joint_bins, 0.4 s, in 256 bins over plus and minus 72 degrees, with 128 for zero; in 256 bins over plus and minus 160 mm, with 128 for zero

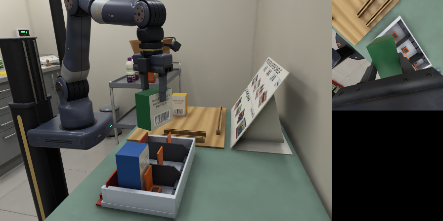R joints 31 32 64 1 84 -94, 491 -251 1072, 0 1 -100, 90 -44 0, 54. Torso joints 480. Base. Camera 667 -911 1254, -20 93 -32, 98 20 -3

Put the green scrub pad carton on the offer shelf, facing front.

141 141 111 128 131 81 113 128 128 128 128
